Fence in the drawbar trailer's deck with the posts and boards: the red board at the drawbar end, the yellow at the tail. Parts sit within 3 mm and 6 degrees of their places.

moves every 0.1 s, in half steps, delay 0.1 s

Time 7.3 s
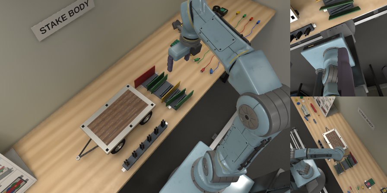C559 R535644375500600503579498562072e565597298

hold
B500497500
B500488500
B500477500
B500465500
B500456500
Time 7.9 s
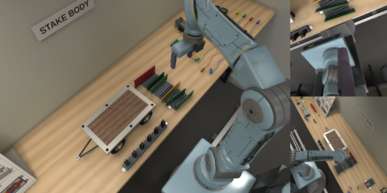C559 R539644380500600503579498562072e568597302

B500447500
B500442500
B500437500
B500436500
B500437501
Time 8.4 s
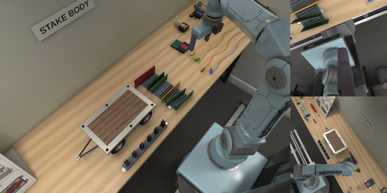C559 R560644403500600503579498562072e587597323

B500440501
B500447500
B500453500
B500461500
B500472500
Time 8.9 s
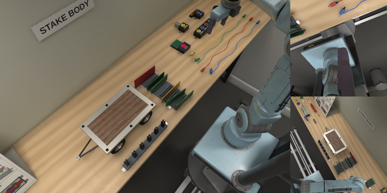C559 R579644425500600503579498562072e608597346

B500483500
hold
hold
R483506483500490506460 B500500500
R469512469500480513460
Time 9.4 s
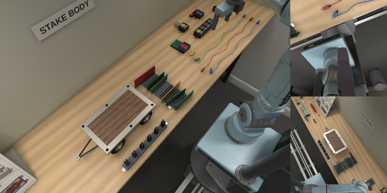C559 R583644429500600503578498562072e613597353

R458516456500474517460
R452518452499470520461
R451520450500468522500
R450520448500468522500
R450518446500468522500
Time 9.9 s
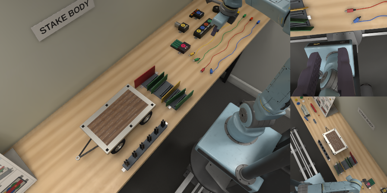C559 R572648419484599501561509579025e614596344

R449518449500468522500
R451518450501468521500
R450518448501468521500
R450518448500468522500
R450518448500468522500
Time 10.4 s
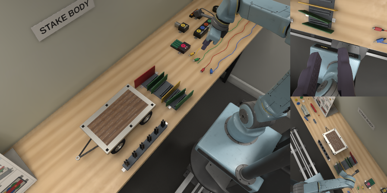C559 R557654403464593493528518594025e615597337

R452518447500468522500
R452518446500468522500
R452518447500468522500
R452518447500468522500
R452518447499468520500
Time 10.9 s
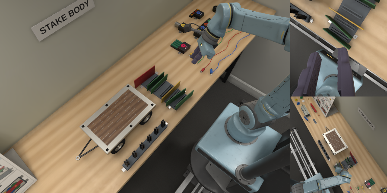C559 R544659388451585480495520598025e616597335

R452518447499468520500
R453516449501468521500
R454516447501468521500
R454518445500468522500
R454518447500468522500
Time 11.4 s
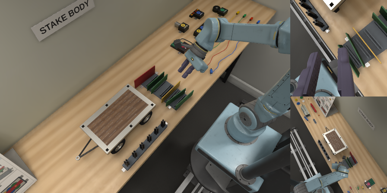C559 R531664374444575464462516591025e615596339

R454518447500468522500
R454516447500468522500
R455516449499468520500
R457518448501468519500
R462516457500472517500
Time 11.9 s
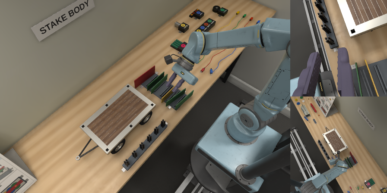C559 R519668359444564446434506575025e609597349

R472510466499480515500
R485504482499490509500
R495502493
hold
hold
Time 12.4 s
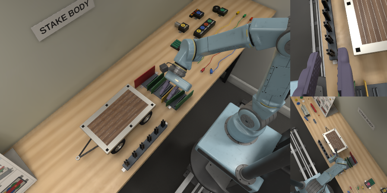C559 R514670353446559440425500566025e604598355

R502516493
R500536483
R498560473
R500574466501500497500
R500582461
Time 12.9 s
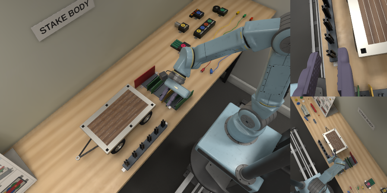C559 R513680349446559440425500566025e602598358

R502574465e461516545
R501558474
R500538483
R500520489
R501506497
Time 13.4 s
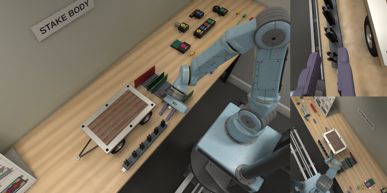C559 R513695342447559440425500566025e592602368

hold
hold
R499516492
R496534484
R496546484
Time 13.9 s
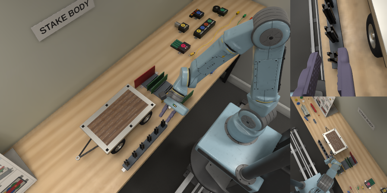C559 R513698340447559440425500566025e591603369

R500546487500498500500
R501538491
R500526494500500500474
R500514496
hold
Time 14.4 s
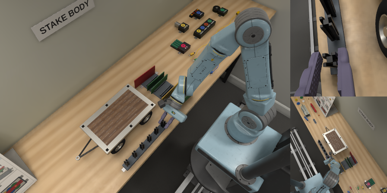C559 R513708337447559439425500566019e582608376

hold
R500482500
R497462503
R488442513
R474430527
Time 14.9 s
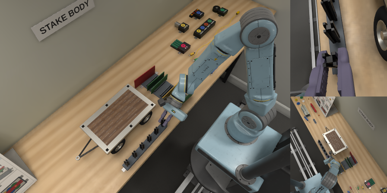C559 R512703338447559440425500566013e584606373

R468418534
R465416539
R462420542
R456430549
R445454559
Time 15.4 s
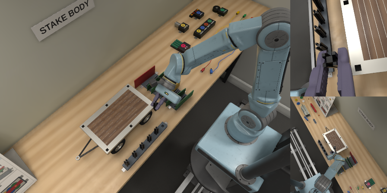C559 R504681348447560440425500566013e593601366

R437480571
R432500575
R435508572
R436512569
R444512562
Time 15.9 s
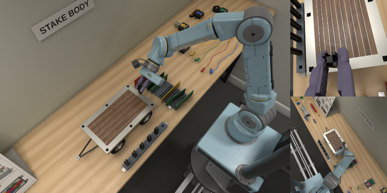C559 R487678367447560439425501566013e584607377

R458510546
R472508532e479524529
R487504516
hold
R499498498
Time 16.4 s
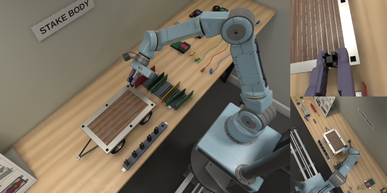C559 R478680376447560439425500566013e576615386

hold
hold
R502500493
R503500484
hold
hold
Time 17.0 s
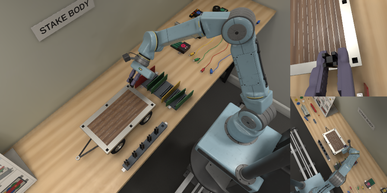C559 R479680374447560440425500566013e576614385

R500500500
hold
R498500501
R485506512
R472512523
R471516526
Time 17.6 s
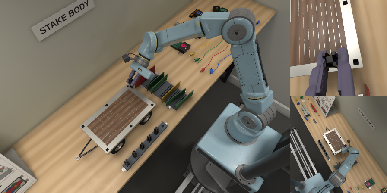C559 R478680375447560440425500566013e575615386

R480516520
R491520510501502502500
R497524503
R500526500
R500528500
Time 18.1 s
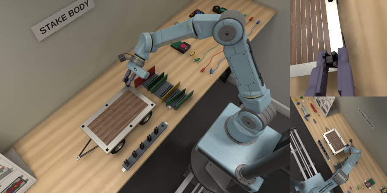C559 R473685379446559440425500567013e571619389

R500526500
hold
hold
R500510500
R500504500501500497512
hold
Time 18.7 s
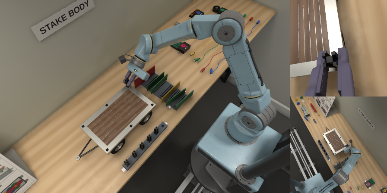C559 R473687379446559440425500567013e570620390

R499500498
hold
hold
hold
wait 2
R497490503
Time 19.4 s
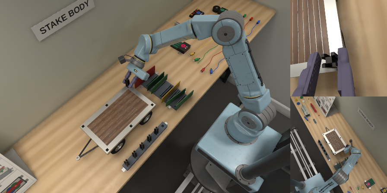C559 R473687379446560440425500567025e570620390

R496478506
R495466504
R498454501
R502438495
R510426486
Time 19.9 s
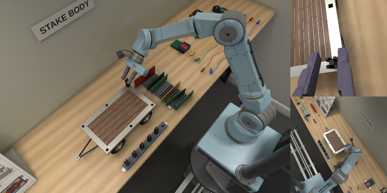C559 R472679380447560440425500567025e571618388

R528444462
R545472438
R554490422498500501500
R558498416
R559510418
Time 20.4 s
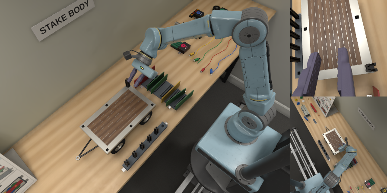C559 R482669365446559440425500567025e581609377

R558520421
R555540424
R549556432
R543568439498498501500
R541576444e491504510
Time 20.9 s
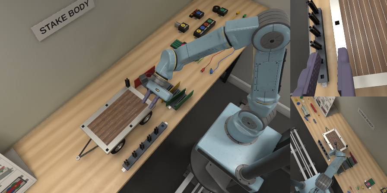C559 R497678345446559440425500567025e590602366

R537576450500500500500e483508517
R533566458
R525552465
R517536477
R508516488
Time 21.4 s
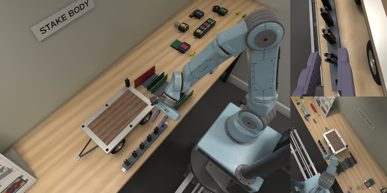C559 R505696333446558439425500566025e586604369

hold
hold
hold
R498514494
R497532486
R496542484
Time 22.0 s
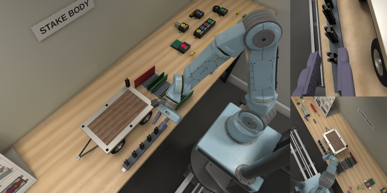C559 R506698332446558439425500566025e584605370

R500542487
R501534491
R500524494500500500474
R499512498
R500506500
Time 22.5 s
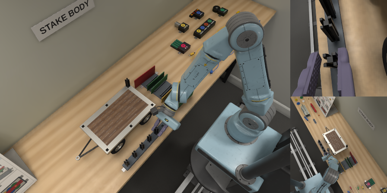C559 R505708329446558439425500566023e575610373

hold
hold
R500484500
R496462501
R481440507
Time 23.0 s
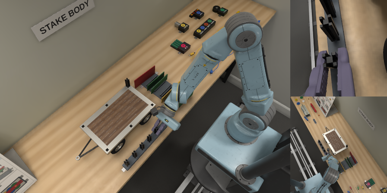C559 R505707329446558439425500566013e576609373

R464428513
R455420517
R451416518
R443420524
R437432526498500501500
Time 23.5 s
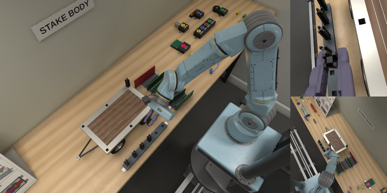C559 R496687332446558439425500566013e585604367

R424456531
R412480533
R406500535
R407508537
R411512536
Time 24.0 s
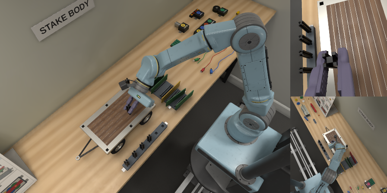C559 R475677340446558439425501566013e574609371

R420512532
R440510523
R461508517
R481502507
hold
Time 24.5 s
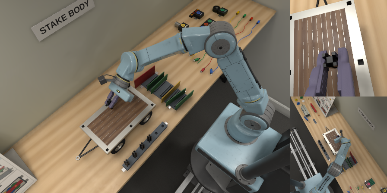C559 R457680348446558439425501566013e560620375

R500500500
hold
R499500503
R488504513
R475510524503500501500
R473514525
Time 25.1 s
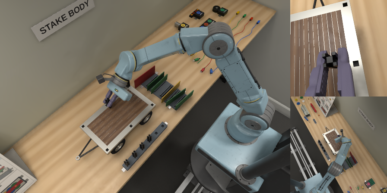C559 R455680349446558439425500566013e558621376

R481516518
R491520510
R497524503
R500526500
R500530500
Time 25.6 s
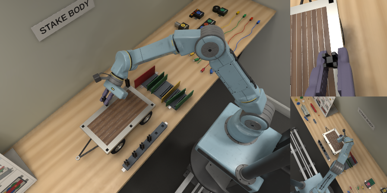C559 R451685353446558439425499566013e554626378

R500526500
hold
hold
R500510500
R500504500501500497512
hold
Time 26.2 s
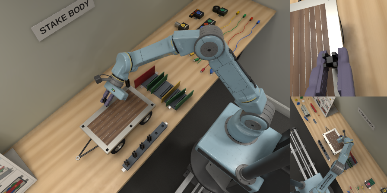C559 R451687354445557439425499566013e553626379

R499500498
hold
R500498500
hold
hold
